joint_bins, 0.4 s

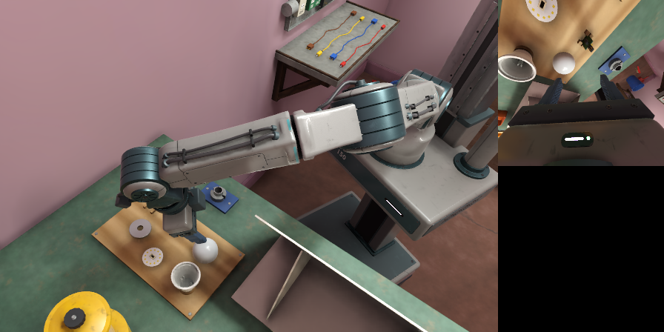R joints -21 63 -50 64 35 92 1, 627 -25 100, -40 -2 -92, -39 -90 19, 74. Torso joints 494. Camera 791 342 738, -39 -53 -75, -85 52 9

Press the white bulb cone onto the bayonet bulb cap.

140 153 134 76 133 164 170 171 128
